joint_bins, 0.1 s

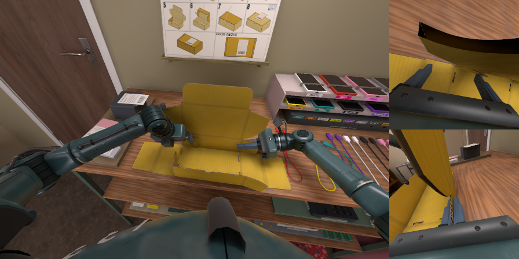R joints 41 34 -50 64 128 -69 85, 516 -110 46, 0 96 -29, 100 0 0, 3. L joints 45 38 -57 109 42 -80 60, 495 134 52, 41 -15 -90, 1 -98 17, 100. Torso joints 469. Base. Head 8 45. Camera 109 11 517, 70 10 -71, 14 -99 0

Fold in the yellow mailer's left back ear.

128 128 128 128 128 128 128 0 128 128 128 128 128 128 128 233 128 128 128 128 128 128
